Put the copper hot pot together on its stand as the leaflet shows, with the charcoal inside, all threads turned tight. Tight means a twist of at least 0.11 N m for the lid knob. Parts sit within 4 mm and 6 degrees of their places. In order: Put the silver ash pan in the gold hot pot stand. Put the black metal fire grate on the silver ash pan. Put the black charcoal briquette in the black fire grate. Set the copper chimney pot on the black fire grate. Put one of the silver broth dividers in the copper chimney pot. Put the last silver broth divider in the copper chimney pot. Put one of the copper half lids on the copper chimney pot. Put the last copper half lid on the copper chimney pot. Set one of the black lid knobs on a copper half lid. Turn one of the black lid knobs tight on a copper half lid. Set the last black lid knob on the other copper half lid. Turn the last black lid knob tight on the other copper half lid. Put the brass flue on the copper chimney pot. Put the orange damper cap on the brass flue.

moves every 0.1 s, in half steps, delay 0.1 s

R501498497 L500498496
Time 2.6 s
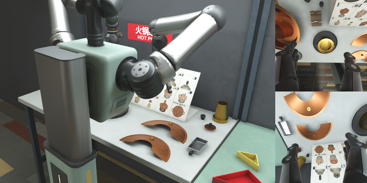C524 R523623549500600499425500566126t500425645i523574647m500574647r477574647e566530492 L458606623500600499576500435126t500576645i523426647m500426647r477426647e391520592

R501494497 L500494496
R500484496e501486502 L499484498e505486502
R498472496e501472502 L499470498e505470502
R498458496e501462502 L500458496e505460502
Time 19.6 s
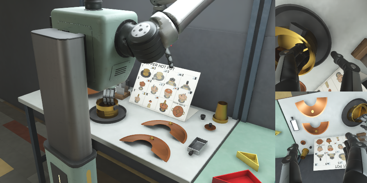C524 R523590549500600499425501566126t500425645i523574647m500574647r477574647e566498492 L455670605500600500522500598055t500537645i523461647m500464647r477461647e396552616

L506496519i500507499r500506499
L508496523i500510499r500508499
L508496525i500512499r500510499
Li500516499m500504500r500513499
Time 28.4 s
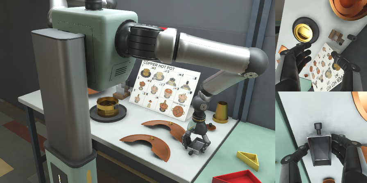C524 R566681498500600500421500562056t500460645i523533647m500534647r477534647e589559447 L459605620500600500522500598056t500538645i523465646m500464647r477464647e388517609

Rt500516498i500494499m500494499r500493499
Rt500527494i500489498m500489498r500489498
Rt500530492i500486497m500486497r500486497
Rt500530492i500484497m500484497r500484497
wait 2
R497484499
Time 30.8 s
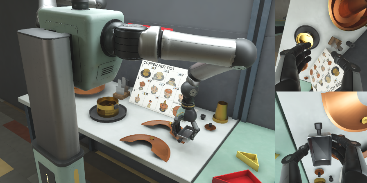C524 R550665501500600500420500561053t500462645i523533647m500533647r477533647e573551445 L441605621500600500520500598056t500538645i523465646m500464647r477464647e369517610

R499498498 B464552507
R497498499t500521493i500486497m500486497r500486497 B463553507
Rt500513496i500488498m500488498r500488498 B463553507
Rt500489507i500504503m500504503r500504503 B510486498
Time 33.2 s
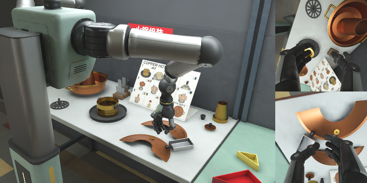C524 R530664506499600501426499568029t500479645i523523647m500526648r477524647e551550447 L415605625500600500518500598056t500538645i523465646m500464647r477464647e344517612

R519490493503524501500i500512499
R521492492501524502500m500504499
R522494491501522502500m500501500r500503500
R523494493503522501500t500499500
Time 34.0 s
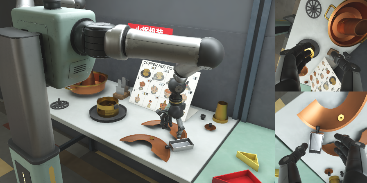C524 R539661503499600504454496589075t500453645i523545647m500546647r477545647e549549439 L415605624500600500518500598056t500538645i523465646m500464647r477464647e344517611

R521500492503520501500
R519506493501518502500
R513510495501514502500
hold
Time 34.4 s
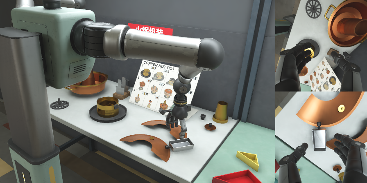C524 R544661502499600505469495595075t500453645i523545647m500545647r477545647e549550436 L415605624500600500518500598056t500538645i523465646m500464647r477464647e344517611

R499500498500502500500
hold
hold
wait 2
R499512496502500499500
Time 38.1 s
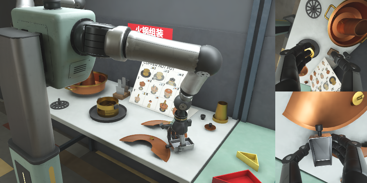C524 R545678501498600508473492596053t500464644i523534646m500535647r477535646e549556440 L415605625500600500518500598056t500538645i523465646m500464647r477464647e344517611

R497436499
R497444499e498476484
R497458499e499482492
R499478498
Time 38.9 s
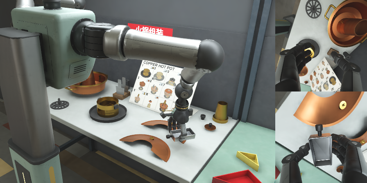C524 R544665501498600508473492596053t500464644i523534646m500535647r477535646e548550434 L415605625500600500518500598056t500538645i523465646m500464647r477464647e344517611

R497498499 B495507501
B487517502
B478529504
B471538505
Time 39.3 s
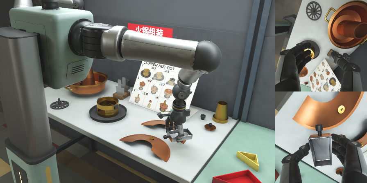C524 R539666501497600508473491596053t500464644i523534646m500535647r477535646e544550434 L410605624500600500518500598056t500538645i523465646m500464647r477464647e339517611

B467544506
B467545506
B469542505
B473535504
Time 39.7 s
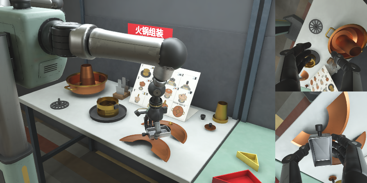C524 R513664505498600508471492595053t500464644i523534646m500535647r477535646e522550437 L380605625501600500516500599056t500538645i523465646m500464647r477464647e313517611

B481525503
B490513502
hold
hold
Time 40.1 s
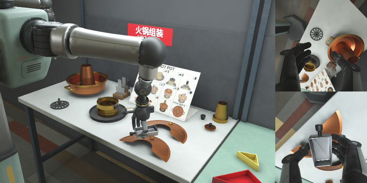C524 R501664506498600508470492595053t500464644i523534646m500535647r477535646e508550439 L368605626501600500515500599056t500538645i523465646m500464647r477464647e299517611

hold
hold
hold
hold
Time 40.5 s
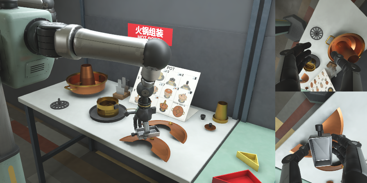C524 R503665506497600508471492595053t500464644i523534646m500535647r477535646e508550439 L370605625500600500515500599056t500538645i523465646m500464647r477464647e299517610

hold
hold
hold
hold
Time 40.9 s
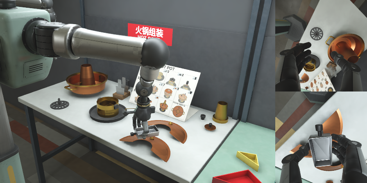C524 R502665506497600508471492595053t500464644i523534646m500535647r477535646e508550439 L369605625500600500515500599056t500538645i523465646m500464647r477464647e298517610

R482498498500498500500
R461498497499496498500
R434498498499494498500
R411500501497492499500
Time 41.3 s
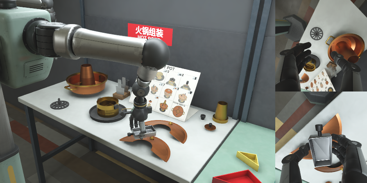C524 R497665506498600508469492595053t500464644i523534646m500535647r477535646e508551439 L369605625500600500515500599056t500538645i523465646m500464647r477464647e298517610

R399502508497492499500
R393502516497490499500e512514572
R392502523497488499500e511518593
R394502531497488499500e505522613
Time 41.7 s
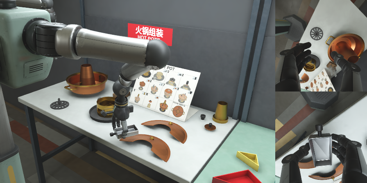C524 R474666508498600505462494592053t500464644i523534646m500535647r477535646e510553449 L369605625500600500515500599056t500538645i523465646m500464647r477464647e298517610

R399502537497488499500e494526629
R400502548497488499500e481528644
R405502556496488499500e469528647
R410502563496488499500e455524643
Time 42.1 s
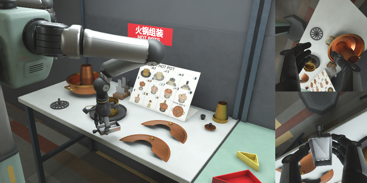C524 R452667518499600503453497588053t500464644i523534646m500535647r477535646e509559477 L369605625500600500515500599056t500538645i523465646m500464647r477464647e298517610

R419502571497488499500e446520629
R425502577497488499500e441514616
R433502581497488499500e434512603
R439500587497490499500e434506591
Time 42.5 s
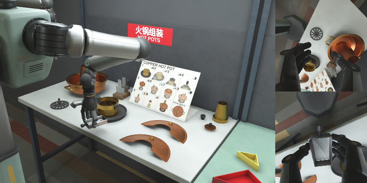C524 R435668535500600500445500584053t500464644i523534646m500535647r477535646e497564506 L369605626500600500515500599056t500538645i523465646m500464647r477464647e298517610

R449500585497490499500e437504575
R458500580500490500500e443502560
R472500560500494500500e456500543
R484498539500496500500
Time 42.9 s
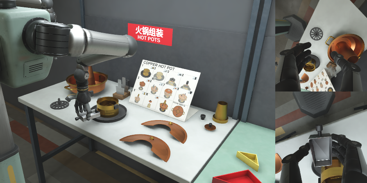C524 R424668554501600498439502580053t500464644i523534646m500535647r477535646e483565524 L368605626500600500515500599056t500538645i523465646m500464647r477464647e298517610

R493498517
hold
hold
hold
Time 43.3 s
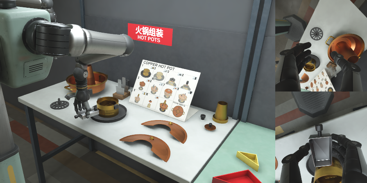C524 R423668558501600498438502579053t500464644i523534646m500535647r477535646e480565527 L369605626500600500515500599056t500538645i523465646m500464647r477464647e298517610

hold
hold
hold
hold
R502498495
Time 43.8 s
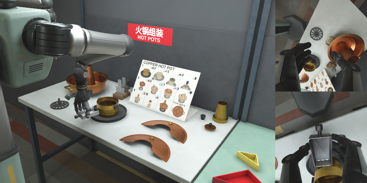C524 R423668558501600498438502579053t500464644i523534646m500535647r477535646e480565527 L369605626500600500515500599056t500538645i523465646m500464647r477464647e298517610

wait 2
R499498498
hold
R503502503502500499500
R508508510504500499500
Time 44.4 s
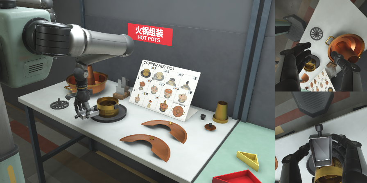C524 R423668557501600498439502579053t500464644i523534646m500535647r477535646e480565527 L369605626500600500515500599056t500538645i523465646m500464647r477464647e298517610

R510514511504500501500
R510518509
R510518509502500499500
R510512509
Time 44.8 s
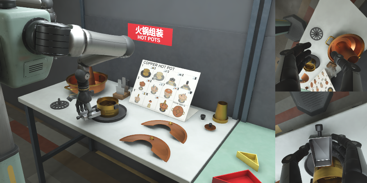C524 R425672560501600500439500579053t500464644i523534646m500535647r477535646e480566526 L369605626500600500515500599056t500538645i523465646m500464647r477464647e298517610

R512504511
R513500514
R513498514
R510498511
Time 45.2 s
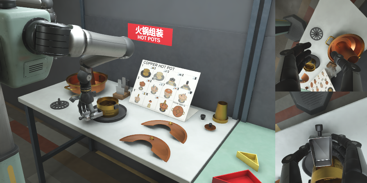C524 R428674563501600500438500579053t500464644i523534646m500535647r477535646e480567526 L369605626500600500515500599056t500538645i523465646m500464647r477464647e298517610

R505498507
R498496507
R499496503502496499500
R508498497502486499500
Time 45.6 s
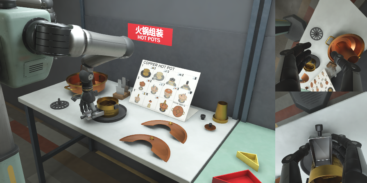C524 R429674566501600500438500579053t500464644i523534646m500535647r477535646e479567527 L369605626500600500515500599056t500538645i523465646m500464647r477464647e298517610

R515498495500480500500
R520498497500476500500
R523498500500478500500e506482500
R523498505500486500500e504486501
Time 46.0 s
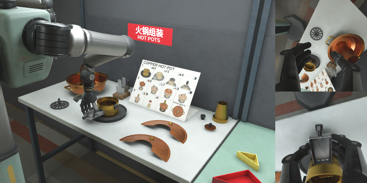C524 R432674566501600501428500570053t500464644i523534646m500535647r477535646e481565526 L369605626500600500515500599056t500538645i523465646m500464647r477464647e298517610

R520498510500492500500
R519500512
R515498514
R512500511
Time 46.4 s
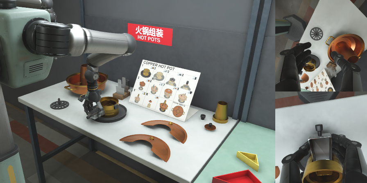C524 R436674568501600501423500564053t500464644i523534646m500535647r477535646e482563525 L369605626500600500515500599056t500538645i523465646m500464647r477464647e298517610

R508500506
hold
hold
hold
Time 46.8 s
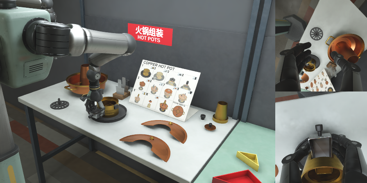C524 R438674570501600501424500564053t500464644i523534646m500535647r477535646e482563526 L369605626500600500515500599056t500538645i523465646m500464647r477464647e298517610

Rt500515497i500492499m500492499r500492499
Rt500499500i500499500m500499500r500499500
Ri500501500m500501500r500501500
hold
Rt500500499i500501500m500501500r500501500
Rt500499500i500501500m500501500r500501500
R499498498t500496500i500505500m500505500r500505500
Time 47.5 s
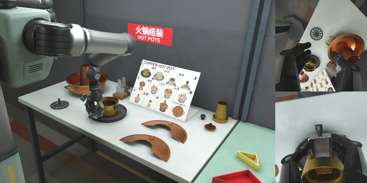C524 R438674570501600501424500564057t500461644i523536647m500537647r477537647e482563526 L369605626500600500515500599056t500538645i523465646m500464647r477464647e298517610

Rt500493501i500507500m500507500r500506500
Rm500505500
Rt500497500i500503500
Rt500499500r500501500
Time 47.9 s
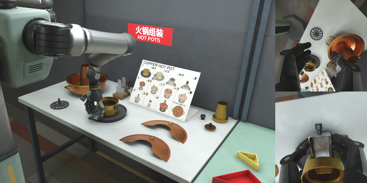C524 R438674570501600501424500565068t500456645i523542647m500542647r477542647e482563526 L369605626500600500515500599056t500538645i523465646m500464647r477464647e298517610

hold
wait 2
R495498491
R485498480
R474500467
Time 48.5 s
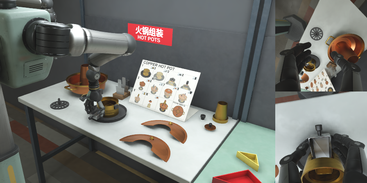C524 R437674569501600501424500564069t500456645i523543647m500542647r477543647e482563526 L369605626500600500515500599056t500538645i523465646m500464647r477464647e298517610

R463500454
R459500444
R461500444e498504501
R470500445e499506498
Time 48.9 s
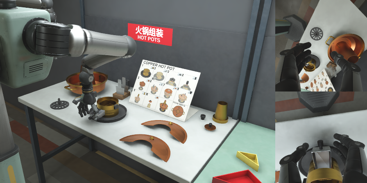C524 R429674559501600501424500565069t500456645i523543647m500542647r477543647e482565525 L369605626500600500515500599056t500538645i523465646m500464647r477464647e298517610

R483502446e507506491
R502504451e515508482
R522502459e525502474
R532500472
